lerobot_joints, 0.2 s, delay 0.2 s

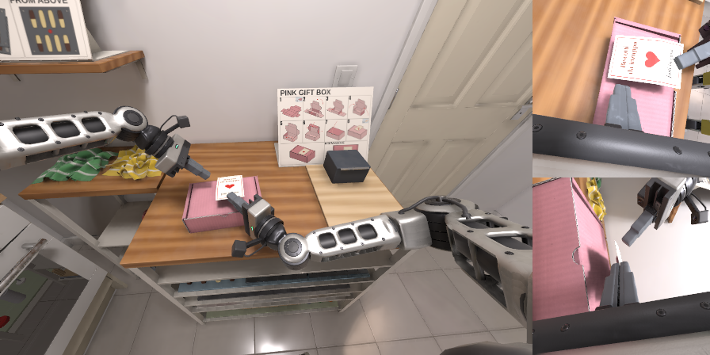R joints 52 35 -99 115 129 53 -165, 449 21 108, 82 58 0, 0 0 100, 0. L joints 94 35 -106 74 133 -58 -67, 538 94 127, -1 -62 -79, -100 1 1, 0. Torso joints 446. Base. Head -10 42. Camera 122 -14 466, 73 -13 -67, -17 -98 0
{"right_j1.pos": 52.4, "right_j2.pos": 35.2, "right_j3.pos": -98.5, "right_j4.pos": 115.4, "right_j5.pos": 129.4, "right_j6.pos": 52.8, "right_j7.pos": -164.9, "right_grip.pos": 0, "left_j1.pos": 93.9, "left_j2.pos": 35.1, "left_j3.pos": -106.4, "left_j4.pos": 73.7, "left_j5.pos": 133.0, "left_j6.pos": -58.1, "left_j7.pos": -67.4, "left_grip.pos": 0, "t1.pos": 446.3, "forward.pos": 0.0, "left.pos": 0.0, "turn_left.pos": 0.0, "pan.pos": -9.9, "tilt.pos": 42.0}

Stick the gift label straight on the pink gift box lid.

{"right_j1.pos": 50.6, "right_j2.pos": 34.6, "right_j3.pos": -99.0, "right_j4.pos": 112.3, "right_j5.pos": 125.7, "right_j6.pos": 51.9, "right_j7.pos": -162.0, "right_grip.pos": 0, "left_j1.pos": 90.5, "left_j2.pos": 27.0, "left_j3.pos": -106.5, "left_j4.pos": 70.7, "left_j5.pos": 131.0, "left_j6.pos": -52.6, "left_j7.pos": -63.5, "left_grip.pos": 0, "t1.pos": 445.7, "forward.pos": 0.0, "left.pos": 0.0, "turn_left.pos": 0.0, "pan.pos": -9.9, "tilt.pos": 42.0}
